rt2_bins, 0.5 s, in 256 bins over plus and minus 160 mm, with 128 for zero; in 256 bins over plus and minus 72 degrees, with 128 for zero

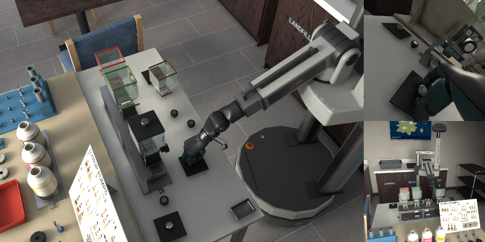R 618 176 37, 0 0 -100, 97 23 0, 32, tips 15 24 122, 24 70 123, 6 71 123, -9 32 78, -18 32 70. Base. Camera 777 912 1322, -9 -59 -80, -99 15 -1

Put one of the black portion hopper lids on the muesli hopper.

0 128 128 128 128 128 128 242 130 149 120 127 115 125 127 117 124 128 128 126 128 128 126 128 128 128
